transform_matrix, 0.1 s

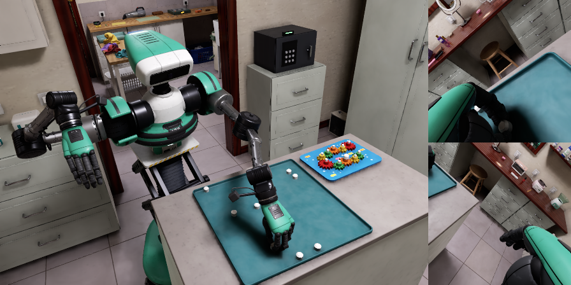R 359 -381 1148, 0 -1 -100, 100 -8 0, 96, tips 15 -12 123, 21 106 124, 4 106 125, -13 107 122, -28 104 102. L 723 0 892, 1 0 -100, -99 14 -1, 14, tips 15 -30 125, 24 -59 126, 6 -58 126, -10 -40 66, -21 -39 59. Base. Camera 1177 -467 1665, -72 45 -52, 57 82 -7
right matrix: 0.084 0.996 -0.004 0.359 0.996 -0.084 -0.005 -0.381 -0.006 -0.004 -1.000 1.148; gripper: 0.096; thumb: 0.015 -0.012 0.123; index: 0.021 0.106 0.124; middle: 0.004 0.106 0.125; ring: -0.013 0.107 0.122; little: -0.028 0.104 0.102
left matrix: -0.138 -0.990 0.006 0.723 -0.990 0.138 -0.002 0.000 0.001 -0.007 -1.000 0.892; gripper: 0.014; thumb: 0.015 -0.030 0.125; index: 0.024 -0.059 0.126; middle: 0.006 -0.058 0.126; ring: -0.010 -0.040 0.066; little: -0.021 -0.039 0.059
base: 0.000 0.000 0.000

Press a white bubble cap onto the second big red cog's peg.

left matrix: -0.137 -0.990 0.006 0.723 -0.991 0.137 -0.002 0.001 0.001 -0.007 -1.000 0.895; gripper: 0.000; thumb: 0.016 -0.037 0.123; index: 0.023 -0.057 0.125; middle: 0.006 -0.054 0.125; ring: -0.010 -0.040 0.063; little: -0.021 -0.039 0.056
